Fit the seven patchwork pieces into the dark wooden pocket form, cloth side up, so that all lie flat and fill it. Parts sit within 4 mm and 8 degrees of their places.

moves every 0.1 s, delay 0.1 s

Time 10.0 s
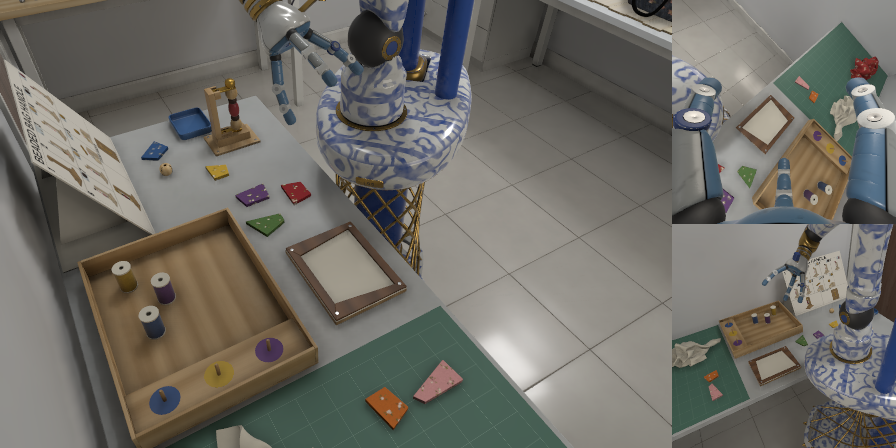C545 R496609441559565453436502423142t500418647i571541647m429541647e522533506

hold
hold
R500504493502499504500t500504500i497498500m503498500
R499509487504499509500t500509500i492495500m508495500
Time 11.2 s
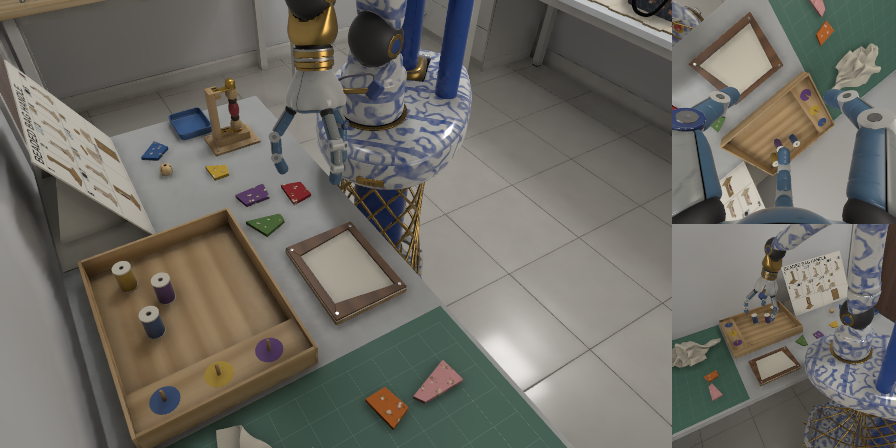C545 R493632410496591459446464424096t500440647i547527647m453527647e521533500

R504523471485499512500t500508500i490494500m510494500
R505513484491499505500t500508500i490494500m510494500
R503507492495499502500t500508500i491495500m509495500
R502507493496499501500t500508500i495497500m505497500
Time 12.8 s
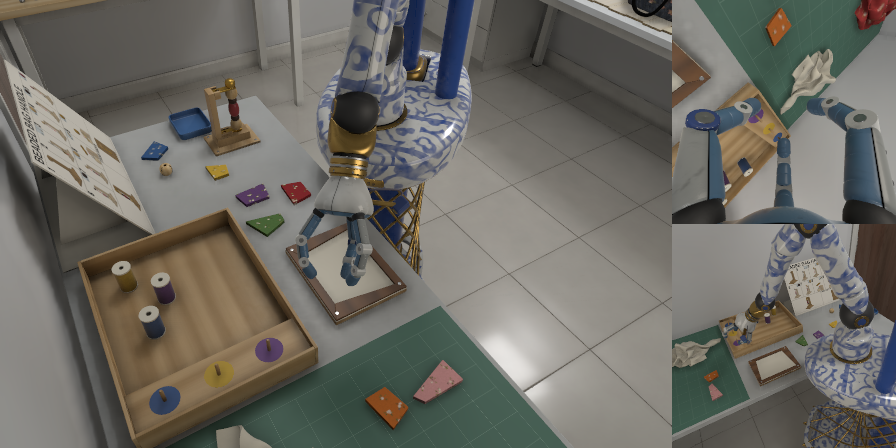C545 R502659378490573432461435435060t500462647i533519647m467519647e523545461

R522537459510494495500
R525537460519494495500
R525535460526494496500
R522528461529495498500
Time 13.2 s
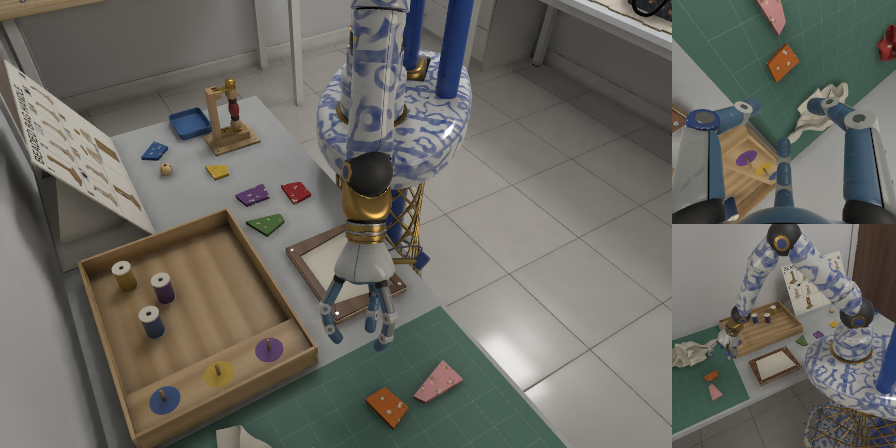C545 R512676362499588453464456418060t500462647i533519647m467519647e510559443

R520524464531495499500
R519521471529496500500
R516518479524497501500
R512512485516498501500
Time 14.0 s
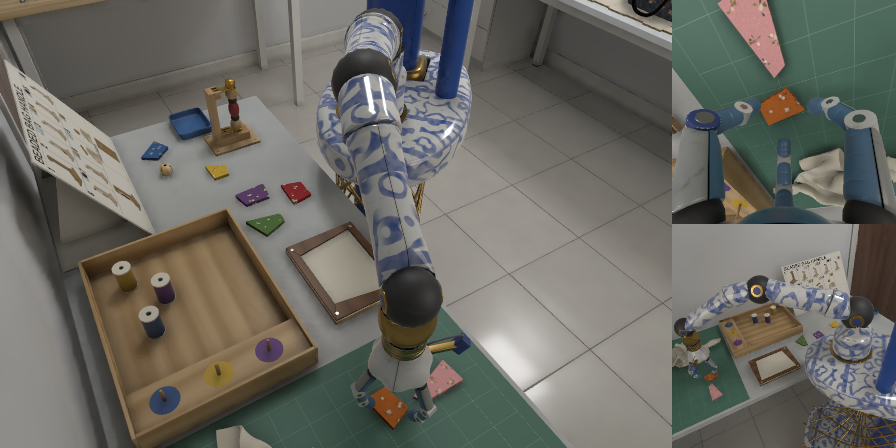C545 R522688348500600501471500404060t500462647i533519647m467519647e510597423

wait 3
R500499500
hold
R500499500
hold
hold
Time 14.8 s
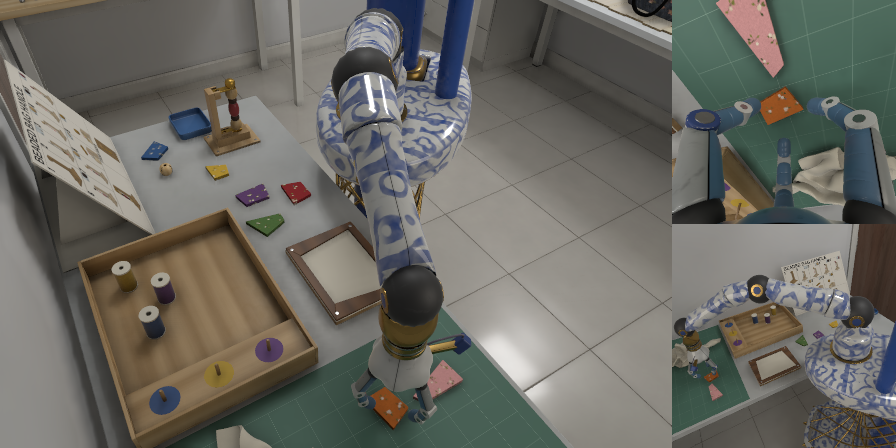C545 R522687348500600500471500404060t500462647i533519647m467519647e510596423

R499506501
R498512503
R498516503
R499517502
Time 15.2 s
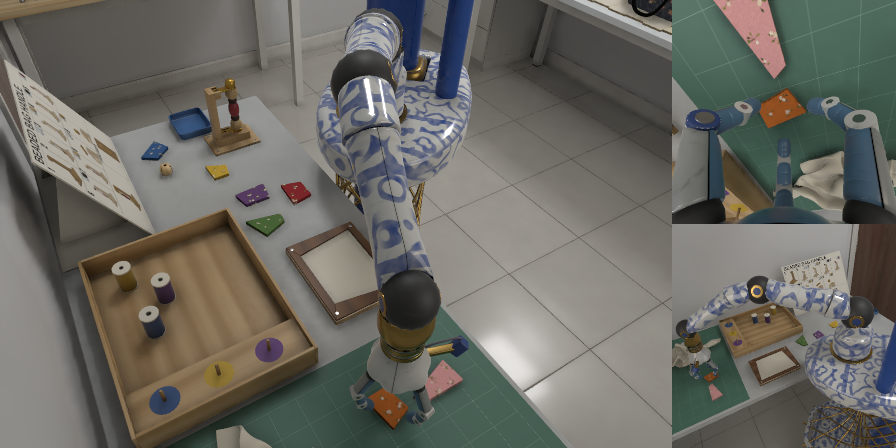C545 R521691348500600500471500404060t500462647i533519647m467519647e510597422

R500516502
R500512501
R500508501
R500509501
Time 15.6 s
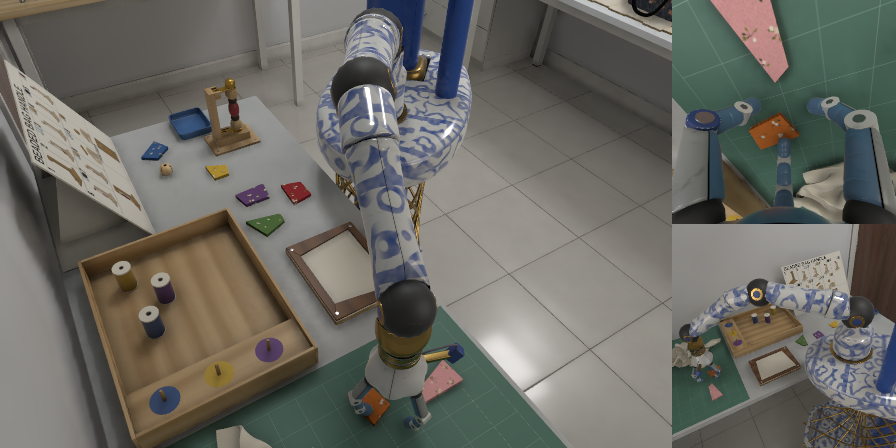C545 R521696349499600499471499404059t500462647i533519647m468518645e510600422

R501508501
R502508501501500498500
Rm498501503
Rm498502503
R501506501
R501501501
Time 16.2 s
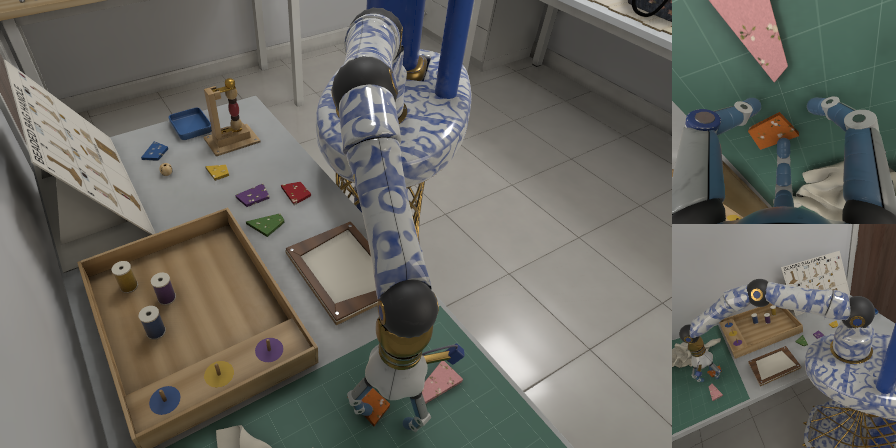C545 R521696349498600499471498404059t500462647i533519647m468518645e510600422

R501495501m498502504
R501487501m498502503
R500479500m499501501
R500481500m501499499
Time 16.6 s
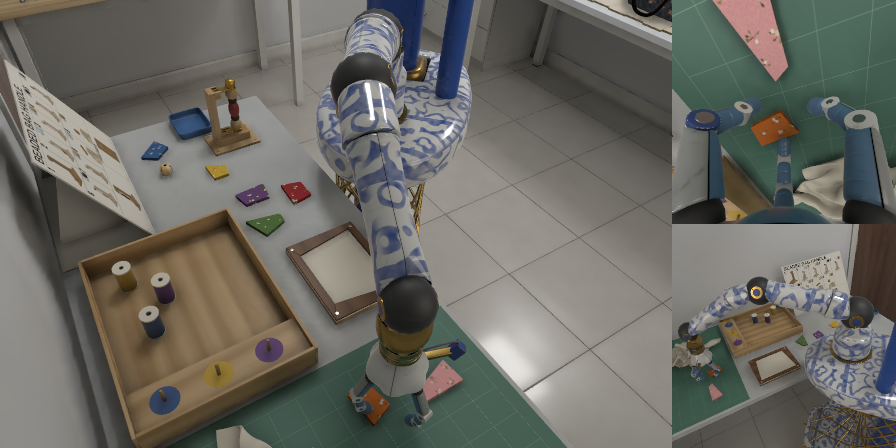C545 R521691349500600500471500404061t500462647i533519647m466520649e510597423

R500487500m501499498
R500494500m501499498
hold
hold
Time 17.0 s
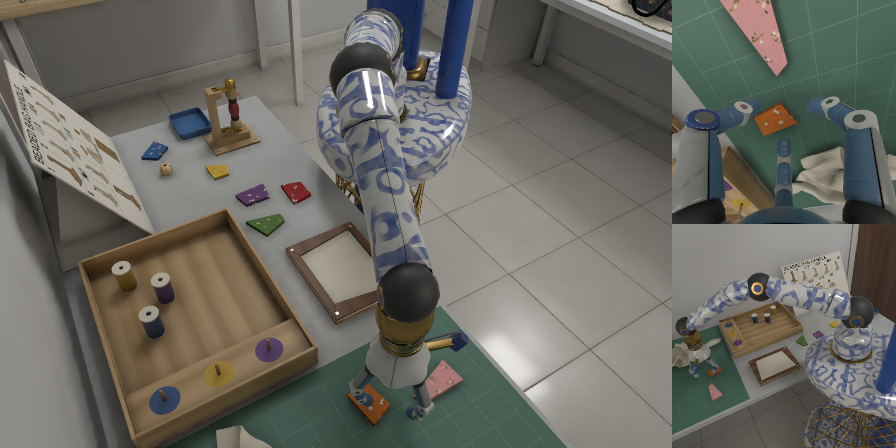C545 R521687349500600500471500404060t500462647i533519647m467519646e509595423

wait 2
R493504502
R486509503500501500500
R482511504500502500500
R484511504
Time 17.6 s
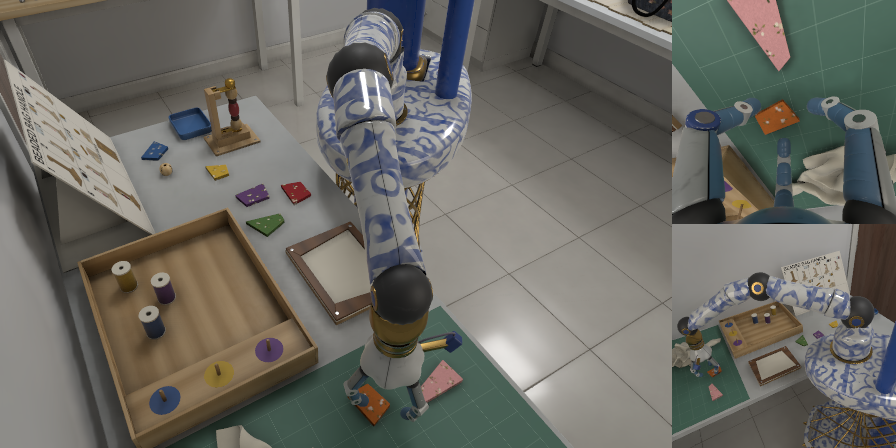C545 R518690349500600500470500405060t500462647i533519647m467519646e507595423

R490512503500501500500
R496513502
R499512500
R500509500
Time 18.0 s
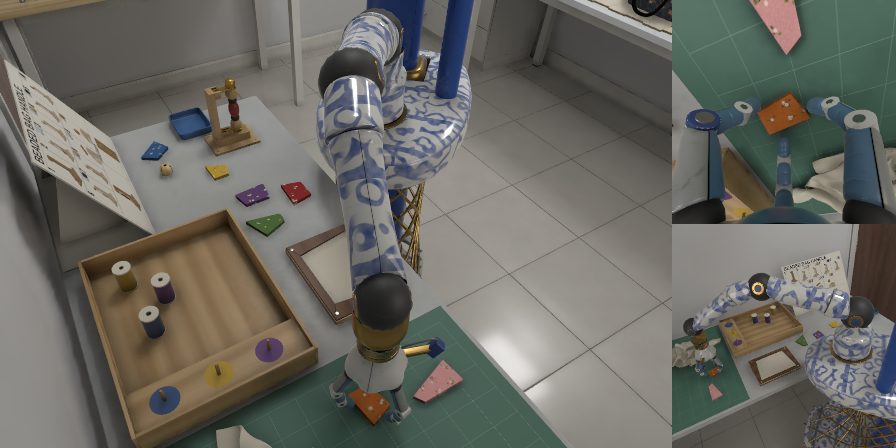C545 R514695351500600500469500405060t500462647i533519647m467519646e505598423

R500506500
R500504500
hold
hold
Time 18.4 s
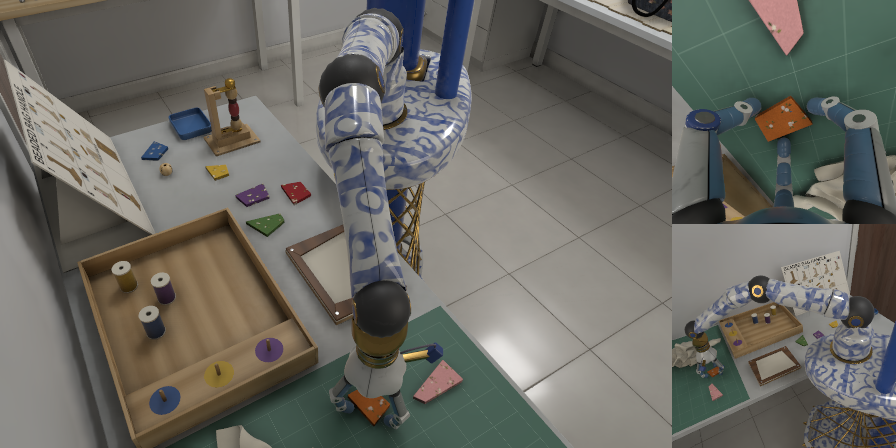C545 R514697350500600500469500405060t500462647i533519647m467519646e506599423

R500500500t500503500i498498500m502499500
Rt500509500i493496500m507496500
Rt500512500i489494500m510494500
Rt500512500i489494500m510494500
Rt500504500i489494500m501500500
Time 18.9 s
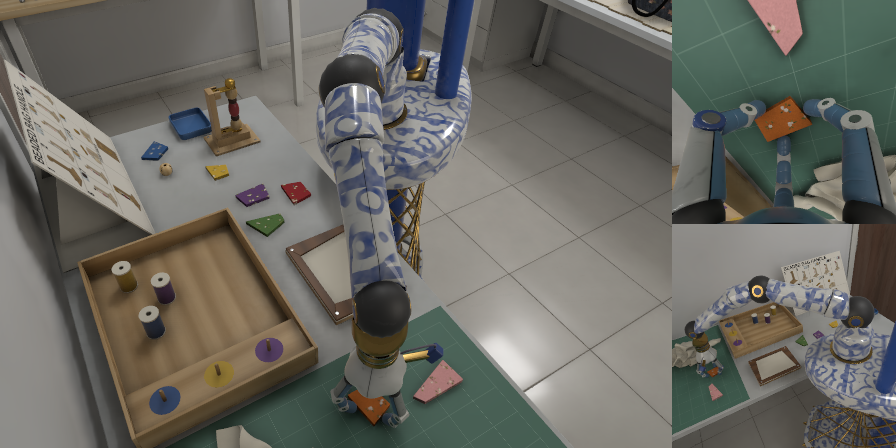C545 R514697350500600500469500405045t500470647i527515647m472516647e506599423

Rt500503498i497498498m504498498
Rt500504497i497498497m505497497
Rm507496498
Rt500503499m505496499
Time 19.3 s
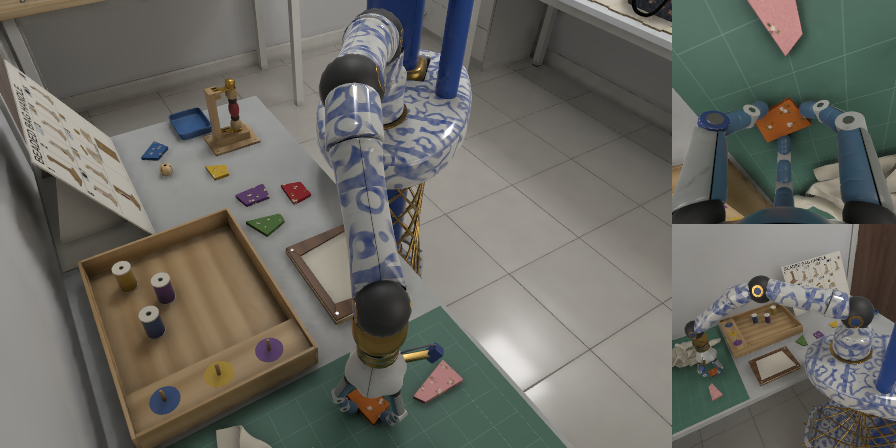C545 R514697350500600500469500405044t500471646i525515646m473517646e506599423

R500499500m504496499
R500497500
R500494500
R500490500
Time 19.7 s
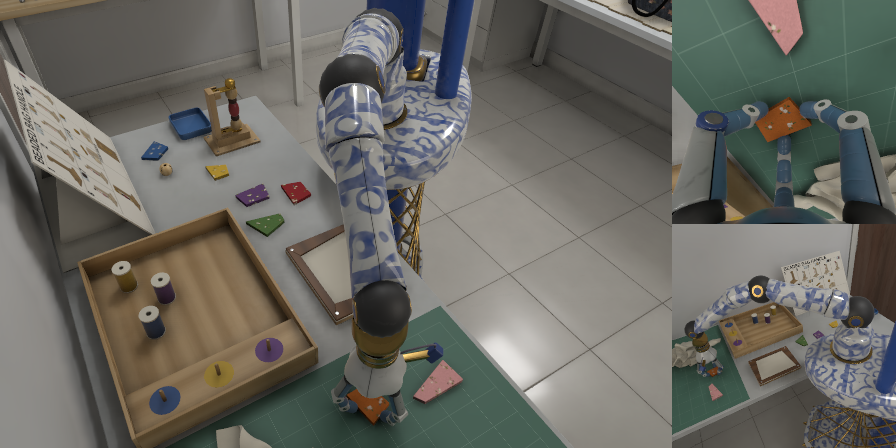C545 R514697350500600500469500405044t500471646i525514646m472516647e506598423

R500487500
R500487500
R500489500
Rt500504499i498500500m504496499
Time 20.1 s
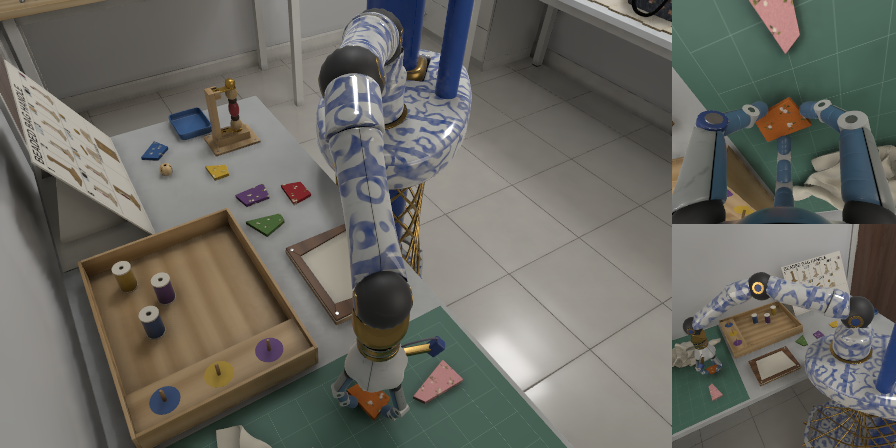C545 R514692350500600500469500405044t500471647i525514646m472516647e506595424

hold
hold
hold
R500494505498503500500
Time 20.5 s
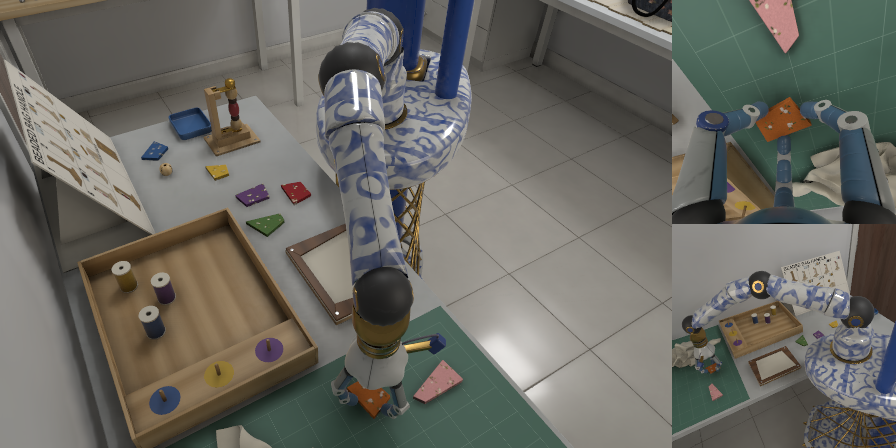C545 R514691350500600500469500405044t500471646i525515646m472516647e506595424

R499489510494507500500
R497487517485511500500
R496490524477514499500
R497493532472515498500
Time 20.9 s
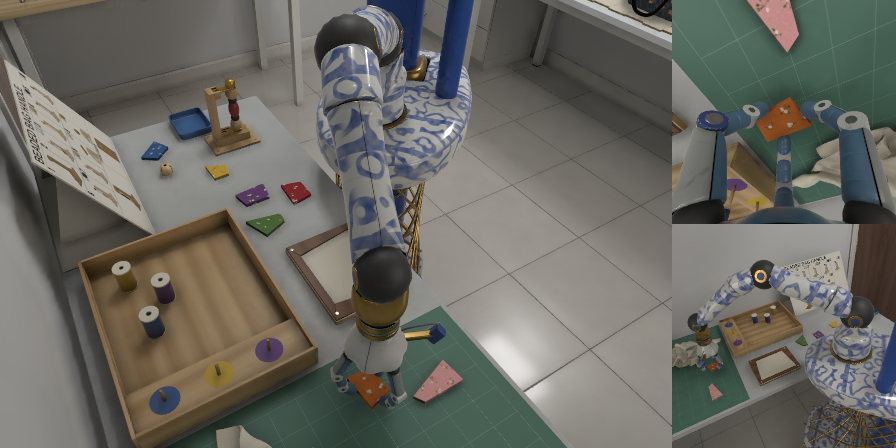C545 R513687355499599485458486411044t500471646i525515646m472516647e504576432

R497496537470516496500
R498497542471517493500
R496495545472518491500
R491493550478521489500
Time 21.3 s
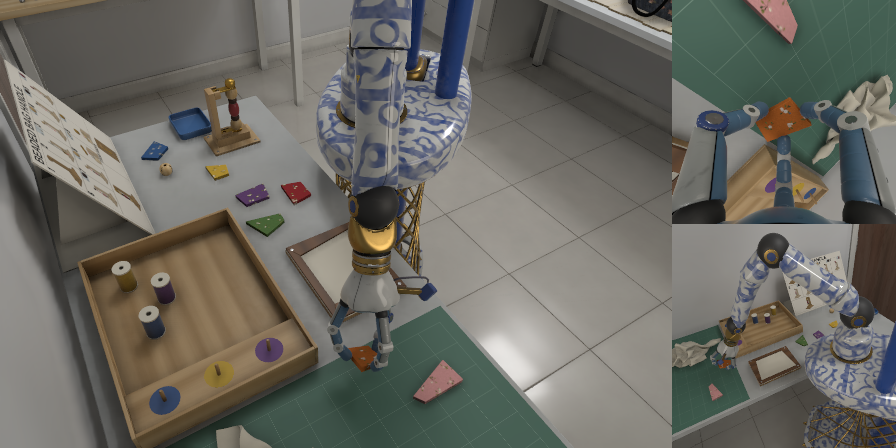C545 R512685370498584446436457436044t500471646i525515646m472516647e526561441

R488495557487523487500
R489498557501524485500e494485515
R490499552513524485500e485478522
R492499551521523485500
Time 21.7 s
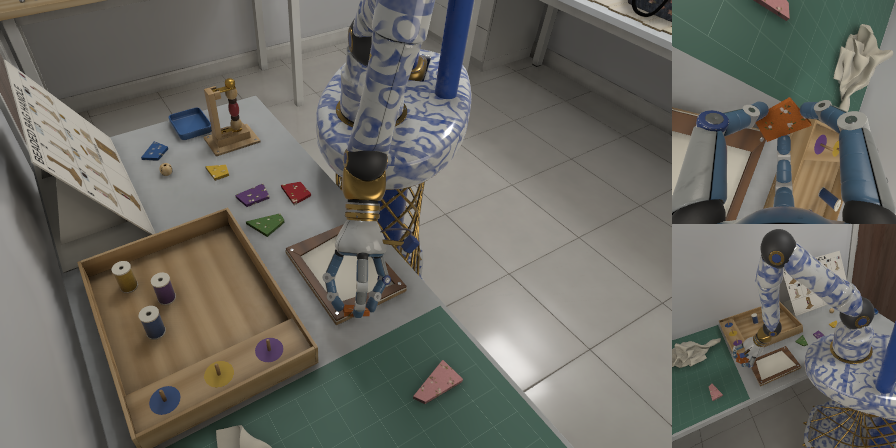C545 R508683393493578438412466467044t500471646i525515646m472516647e525554448

R493499550525522486500
R495501547528520487500
R495501546529520488500
R493501544529521489500
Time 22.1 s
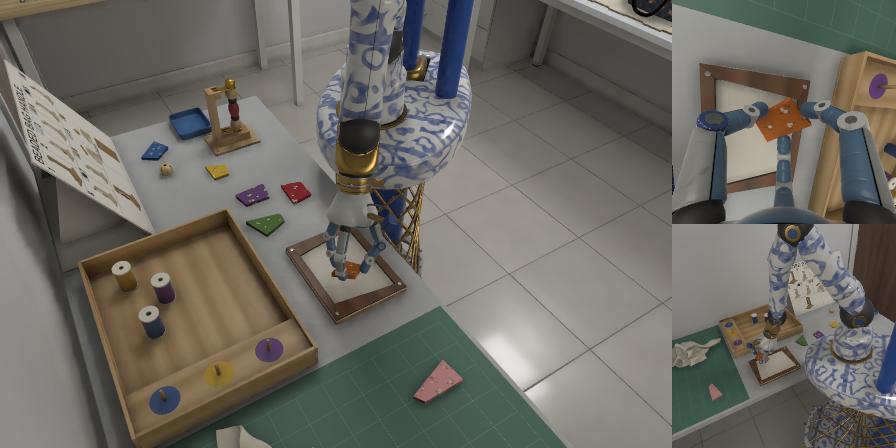C545 R505683414495595470401492491044t500471646i525515646m472516647e512546459

R494503543527523490500
R496506539521523491500
R497509532514520493500
R497510521508513496500
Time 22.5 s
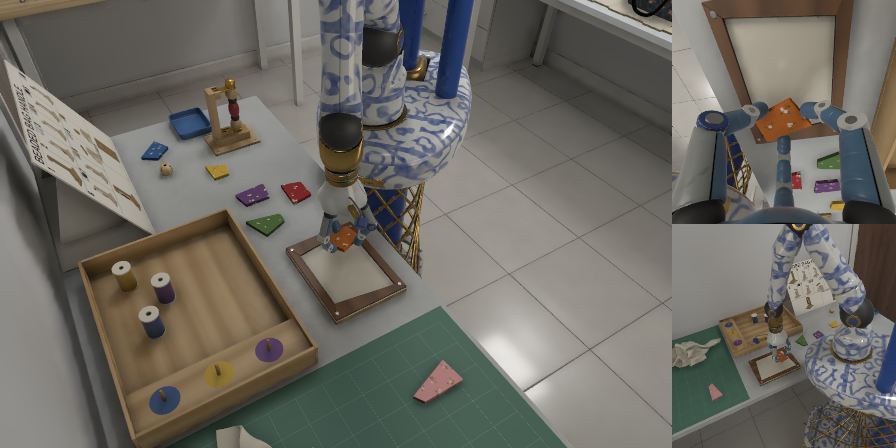C545 R502685433504600501403504523044t500471646i525515646m472516647e502547460

R498509512504507498500
R500505504
hold
hold
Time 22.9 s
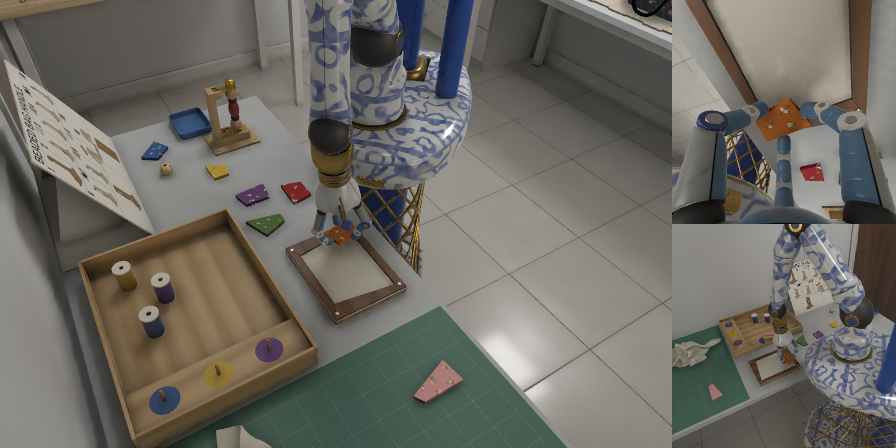C545 R502688437507600506406505533044t500471646i525515646m472516647e500549459

R500500500
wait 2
R499505501500500501500
R499510501
R499512501
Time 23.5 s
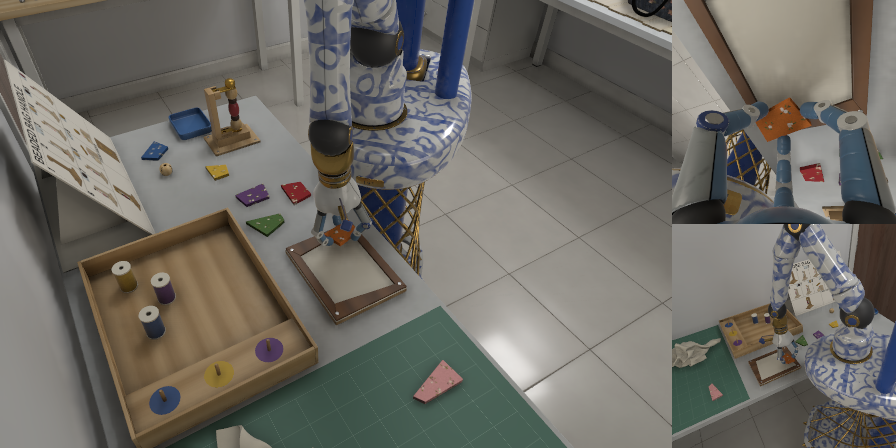C545 R502690438506600506406504533044t500471646i525515646m472516647e500550457

R500511500
R500508500
R500505500
hold
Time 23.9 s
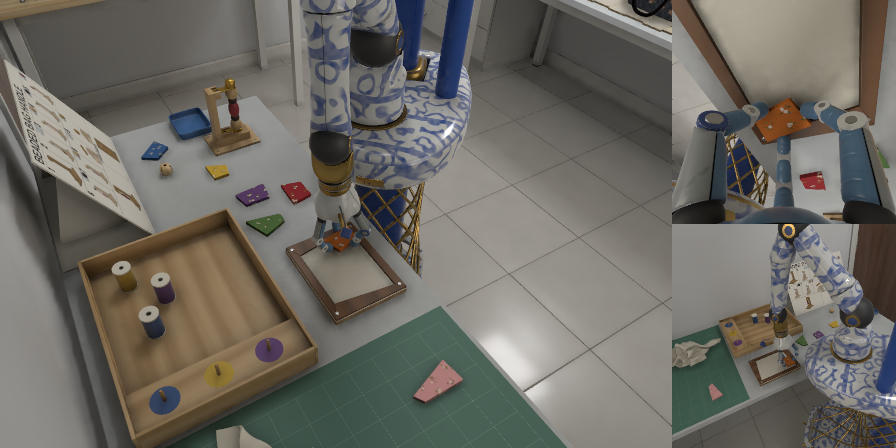C545 R502694437506600506406504533044t500471646i525515646m472516647e499553453

hold
hold
Rt500502500i499500500m503498499
Rt500499500i499500500m501500500
Ri501501500m499501500
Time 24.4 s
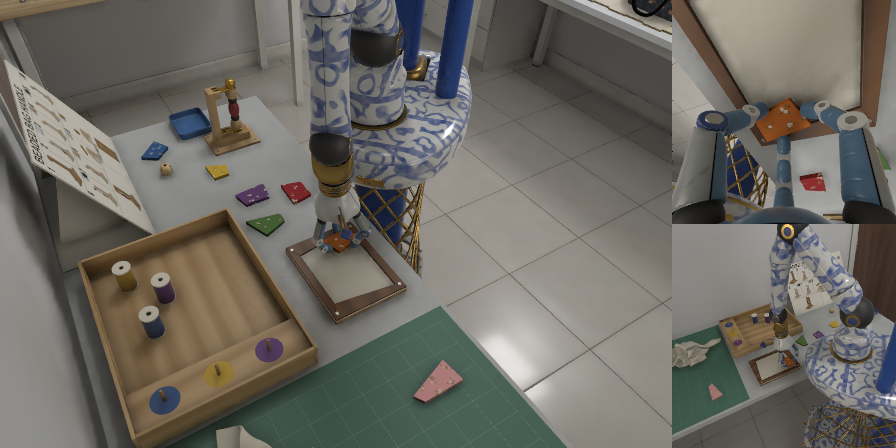C545 R502694438506600506406504533045t500471647i525515646m472516647e499553453

Rt500498500i502501500m498501500
Rt500498500i503501500m497501500
Rt500497500i503502500m497501500
Rt500495500i504502500m495502500
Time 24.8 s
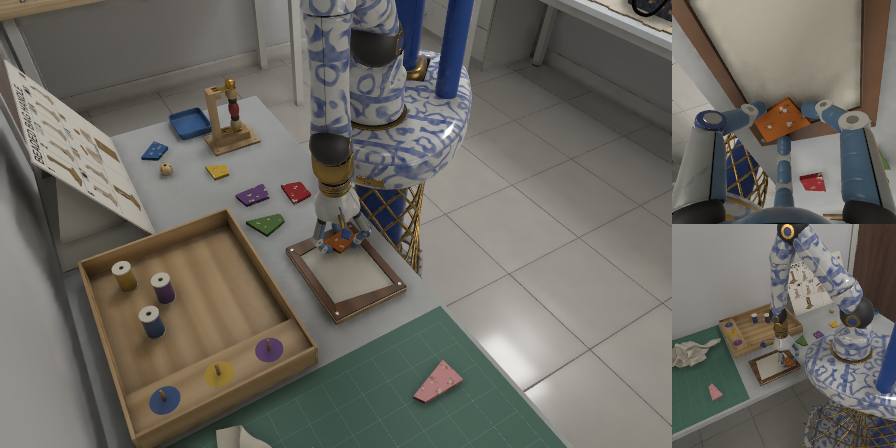C545 R502694438506600506406504533049t500468647i527516646m470517647e499553453

Rm497502500
Ri503501500
Rm501500500
R501500501m502499500
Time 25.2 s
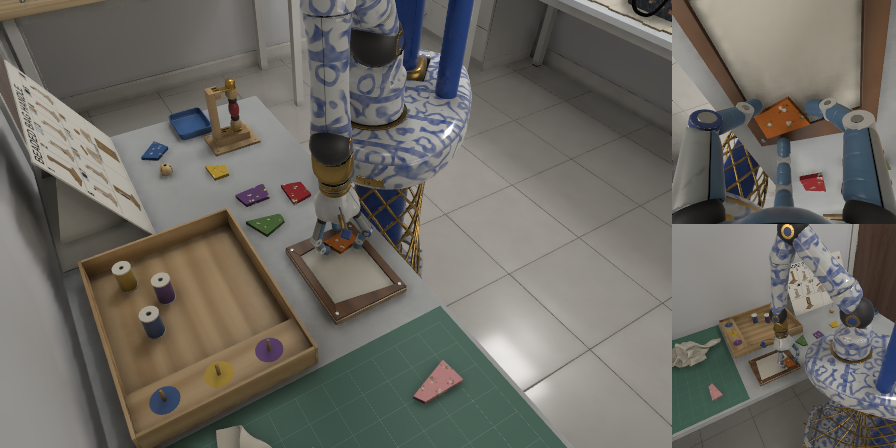C545 R502694438506600506406504533058t500464647i531518647m467519647e499553453

R502499503499500500500
R503499505
R503500505
R502500504
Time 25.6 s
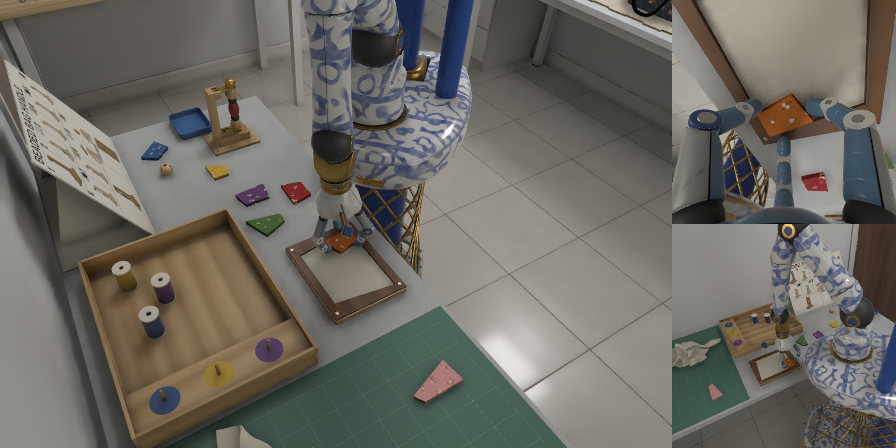C545 R503694439506600505406504533057t500464647i532518647m468518647e499553454

hold
R501497501498500502500
R501493500495500505500
R497492496495500506500
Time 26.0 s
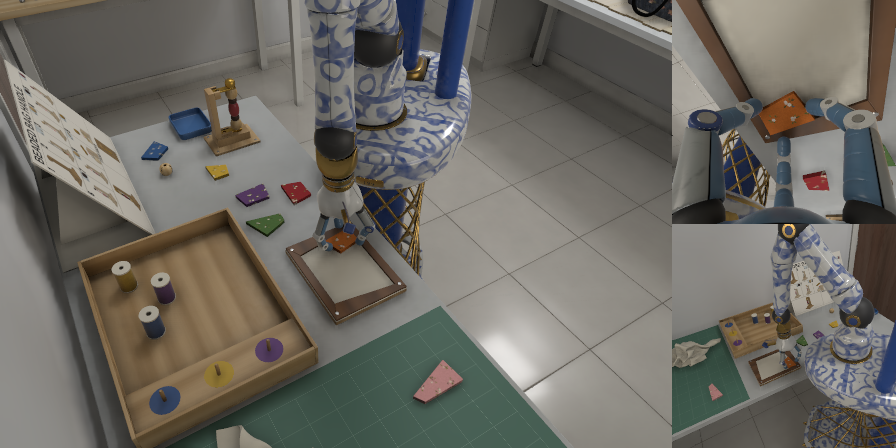C545 R503693440503600502405502532057t500464647i532518647m469518647e503551455

R491495489
R491501488501500506500
R496505493504500513500
R501504499505500515500
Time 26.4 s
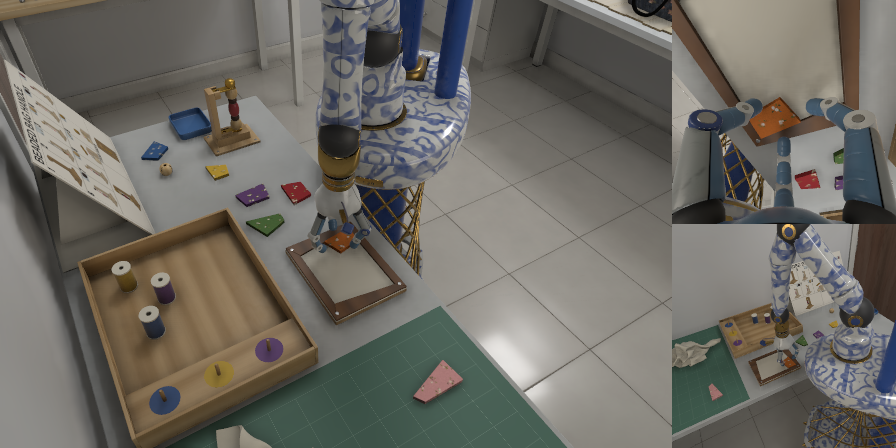C545 R500693436493600502406492533057t500464647i532518647m469518647e514551451

R498502503
R495501505
hold
R501499500
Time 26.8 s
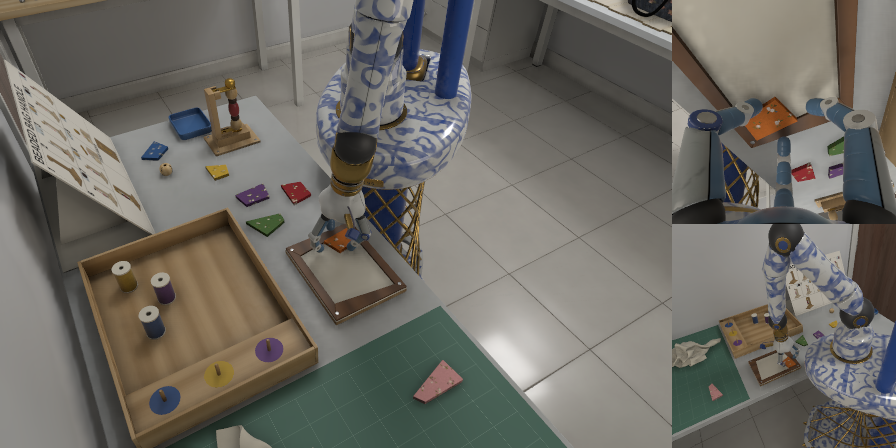C545 R499693437485599505407485533057t500463647i532518647m469518647e522553449

R501497499
R500495499498500496500
R498493501496500488500
R496493501495500486500
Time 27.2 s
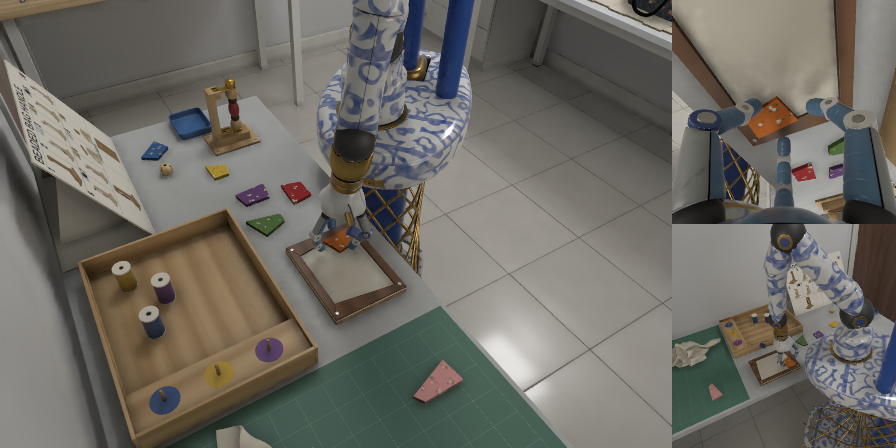C545 R500692437489599503406489533057t500463647i532518647m469518647e520552451

hold
R500498500499500497500
hold
R500500500
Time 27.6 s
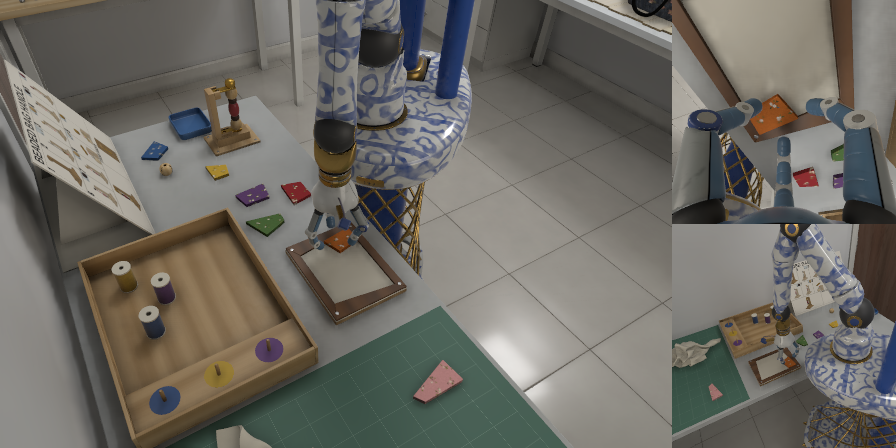C545 R499690437499600499406500533057t500463647i532518647m469518647e505549457

R496499500500502500500t500496500i504502500m496502500
R489494501500507500500
R475491503498514500500i503502500
R458490507496521501500
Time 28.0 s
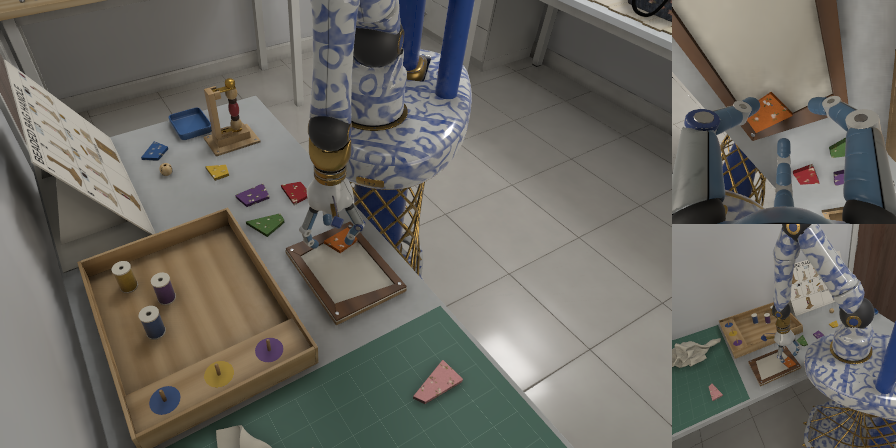C545 R494688437499600498409500543064t500460647i535520647m465520647e502548460

R446491512495526502500
R442492518495528503500
R443493527496530504500
R449493539498531502500
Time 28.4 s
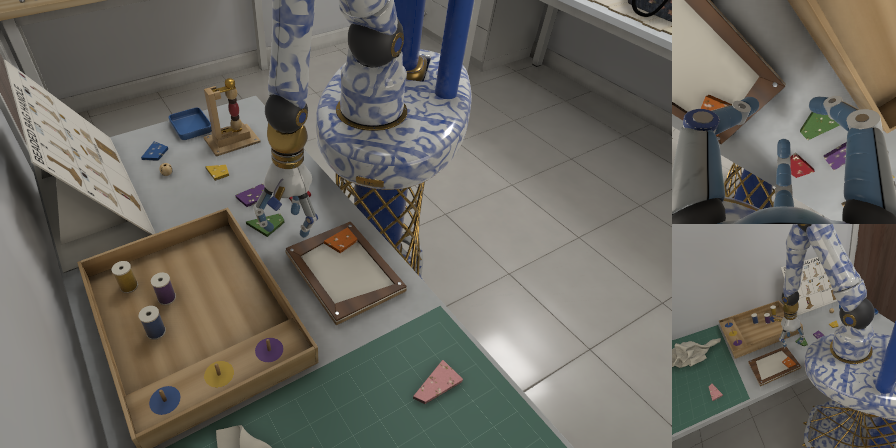C545 R470685445494600493434502575065t500460647i535520647m465520647e491546469

R458494549500531499500
R469495557503531496500
R479497557505529495500
R486500551504526495500e488500520
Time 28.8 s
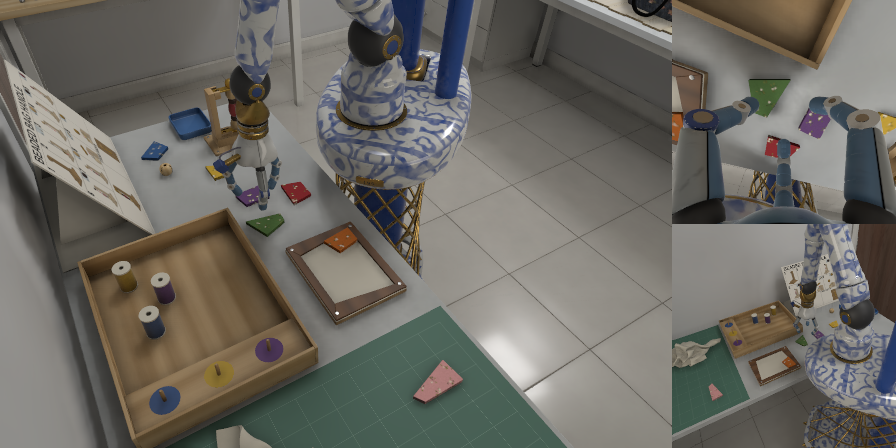C545 R456683468497600497473502596065t500460647i535521647m465520647e484544481

R491502538503520496500e488502516
R495504524502513498500e491503508
R498504512501507500500e495503501
Re498502499
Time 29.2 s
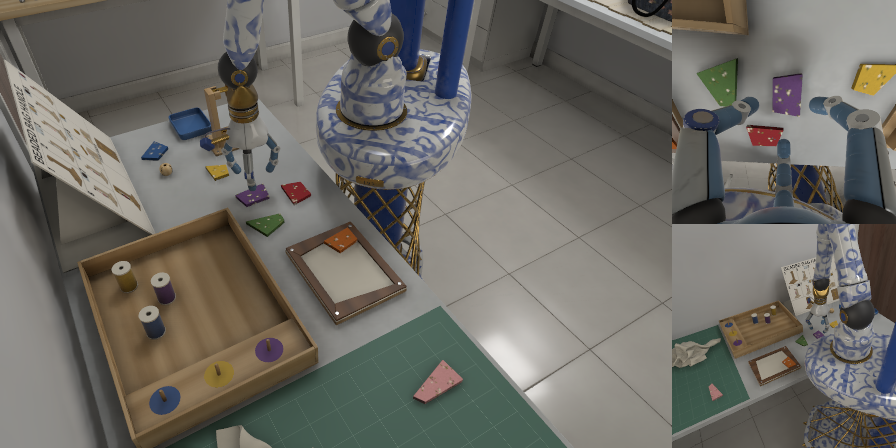C545 R453684479500600500494500600065t500460647i535521647m465520647e480545487

R500501501
R500500500
hold
R500503500
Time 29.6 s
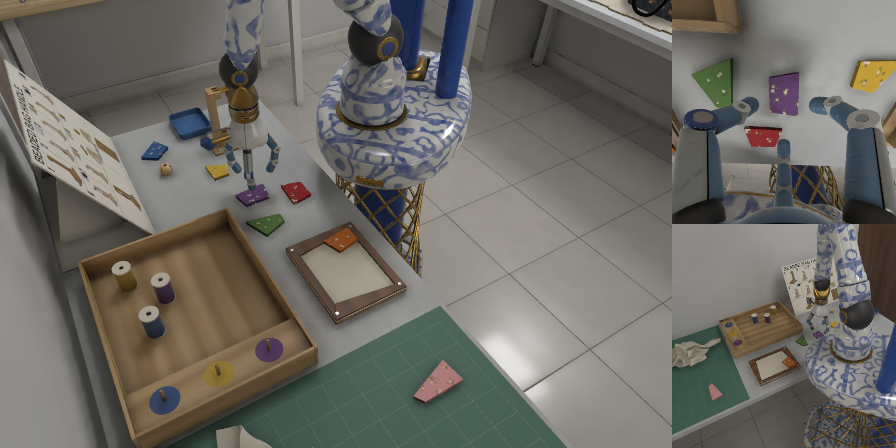C545 R453684480500600500495500600065t500459647i535521647m465520647e480545486

R499511500
R499519499500499499500
R499524499
R500524500
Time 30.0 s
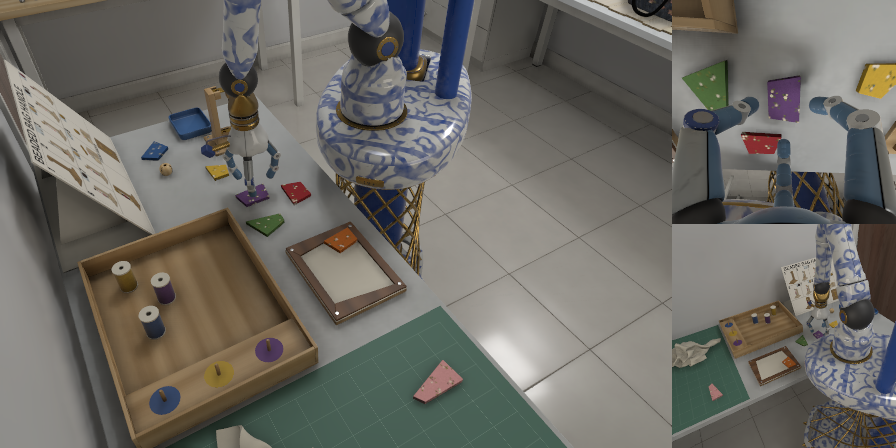C545 R453691479501600500494500600065t500460647i535521647m465520647e472550484

R500520500
R500514500
R500508500
R500504500
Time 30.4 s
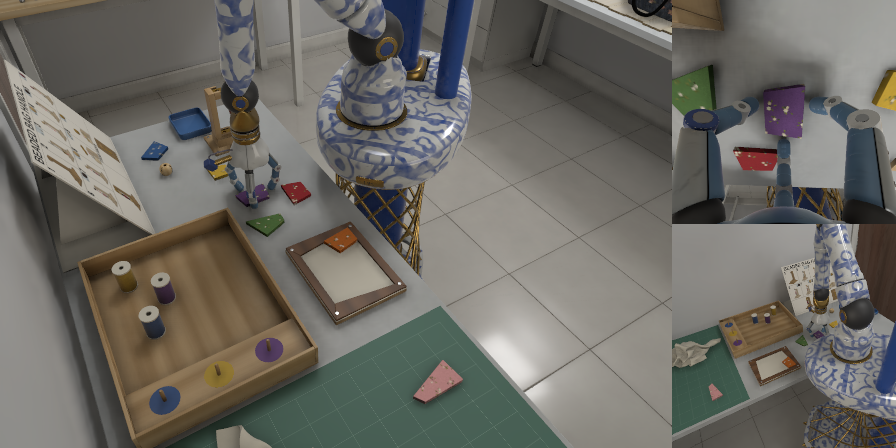C545 R453698479501600500494500600065t500460647i535521647m465520647e466556483

R500502500
hold
hold
R500501500t500505500i496498501m505498500
R500500500t500511500i491495501m509495500
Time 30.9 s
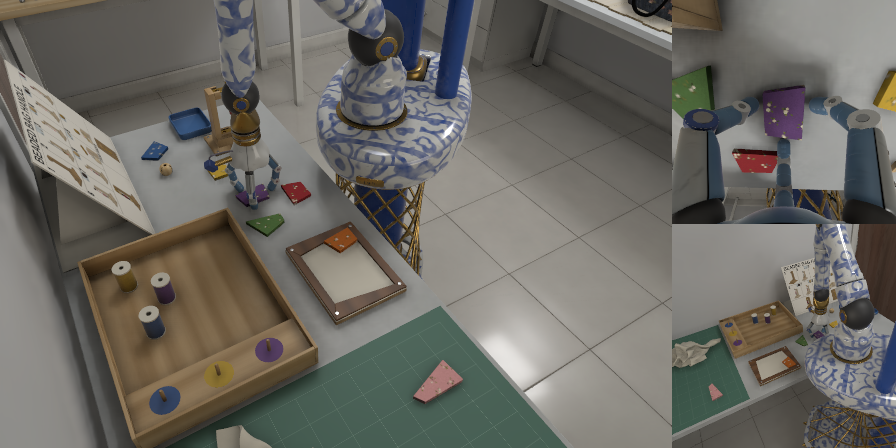C545 R453698480500600500494500600064t500460647i535520646m465520647e466556483

Rt500513500i490494500m511494500
Rt500513500i489493500m510494500
Rt500502499i497498499m502499499
Rt500503498i495496498m504497498
hold
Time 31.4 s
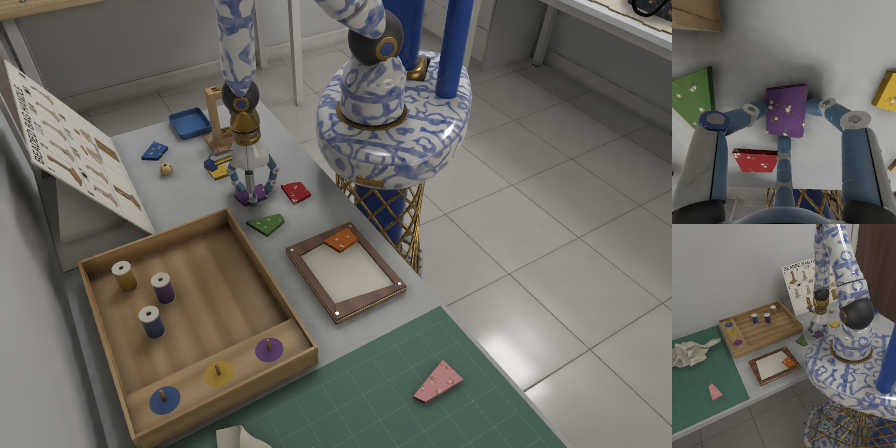C545 R453698480500600500494500600051t500468648i531518647m472517647e466555483

hold
Ri495497499m504498499
hold
R501498500
R501495500
R500490500
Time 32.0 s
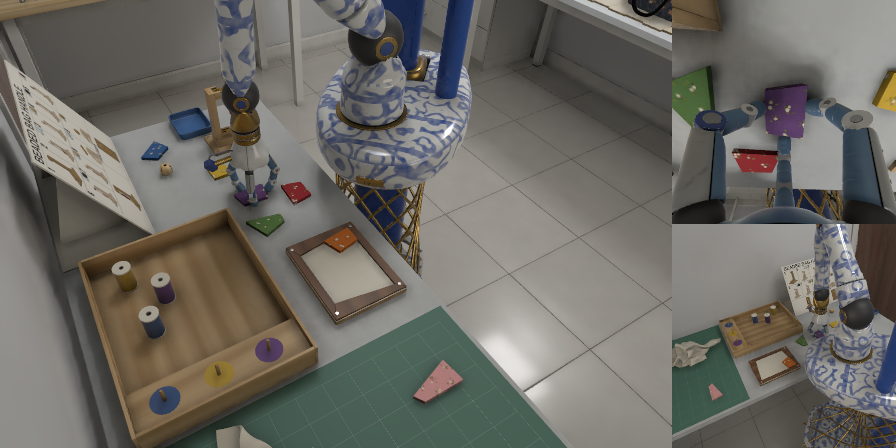C545 R453697480500600500494500600050t500468647i531518647m472517647e467555483

R500486500
R500487500
R500490500
hold
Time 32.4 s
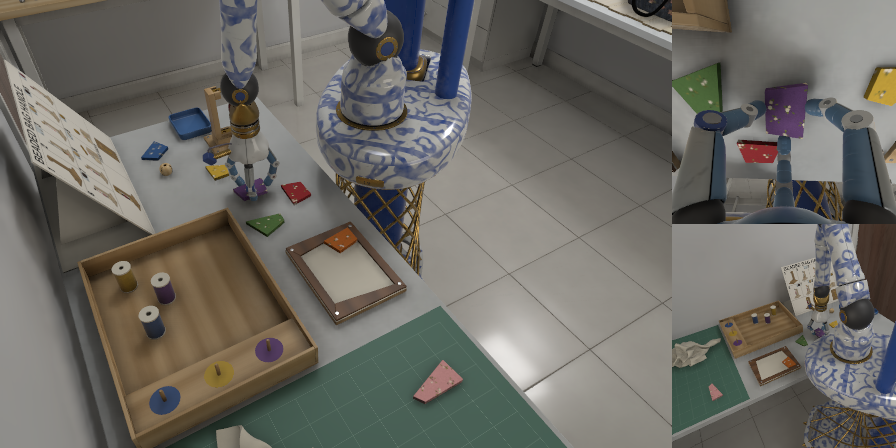C545 R453692479500600500494500600050t500468647i531518647m472517647e472551484

R500498500
hold
hold
R499491498500498500500
R498481495500494500500
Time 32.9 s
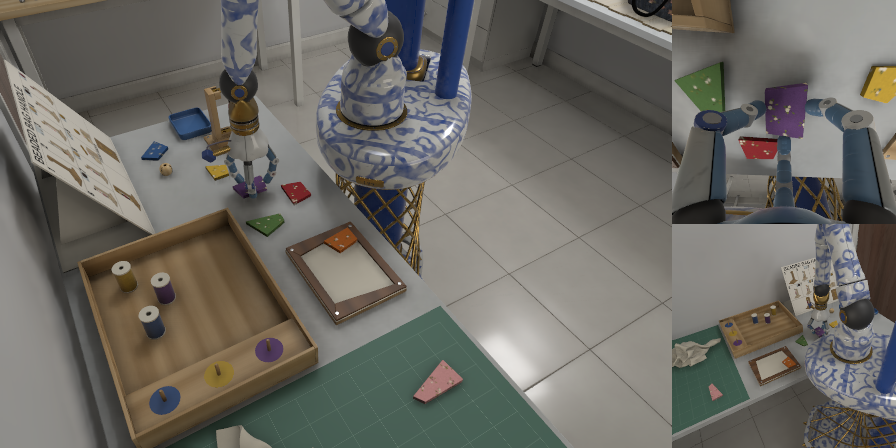C545 R453692479500600500494500600050t500468647i531518647m472517647e472550484

R496474486500484502500
R493473478499473503500
R491476471498467506500
R490481467497465509500
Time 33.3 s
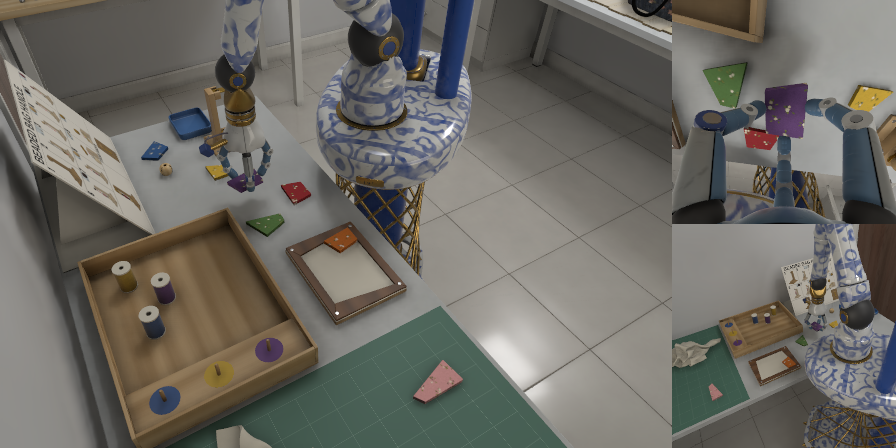C545 R451681473497600499466500594050t500468647i531518647m472517647e484543485

R492487465497466512500
R493490465496466514500
R494493467496467515500
R494494467496467516500
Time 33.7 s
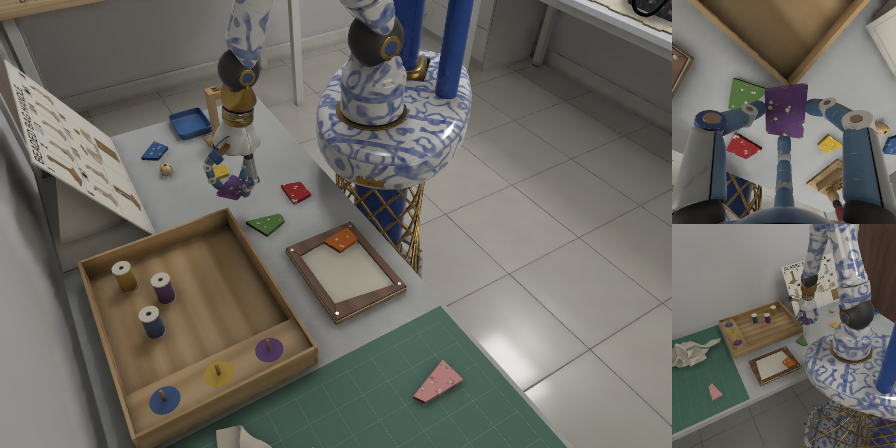C545 R447675458482598489425493566050t500468647i531518647m472517647e489541484

R496495467498467516500
R498497467500467515500
R503498469502467514500
R507498473504467512500
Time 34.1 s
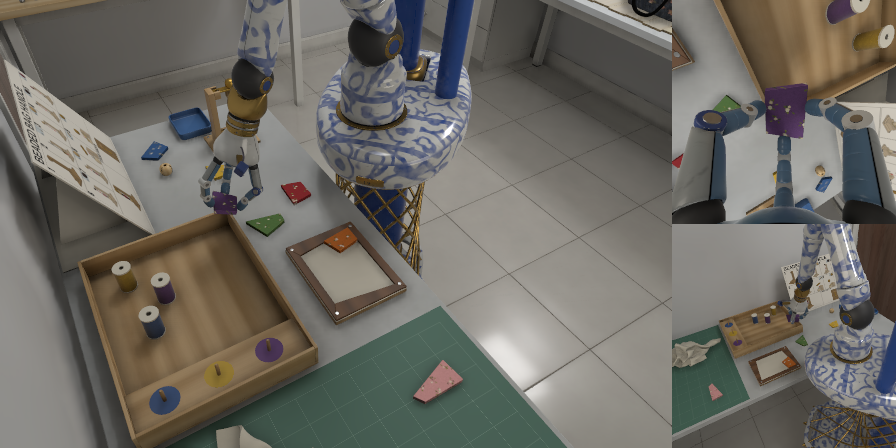C545 R445673443469592476406475524050t500468647i531518647m472517647e492542477

R513498476506466511500
R517499479507466509500
R522499482509466508500
R525500486510467506500
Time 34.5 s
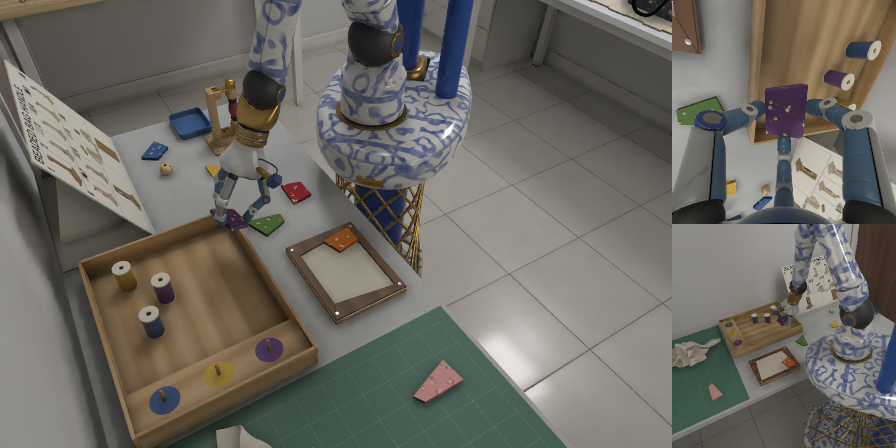C545 R450673434469590469410462479050t500468647i531518647m472517647e496542473

R530501489512467503500
R532502493514467500500
R533503495515467498500
R533504495515468496500
